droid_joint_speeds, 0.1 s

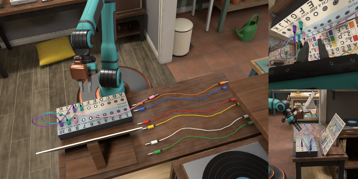R joints 4 -32 129 4 47 -6, 466 -19 968, 60 1 -80, -1 100 0, 25. Camera 1148 280 1726, -67 -7 -74, -5 100 -6

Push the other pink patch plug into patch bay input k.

[-0.69, 0.14, -0.27, -0.60, 0.75, 1.37, 0.77]
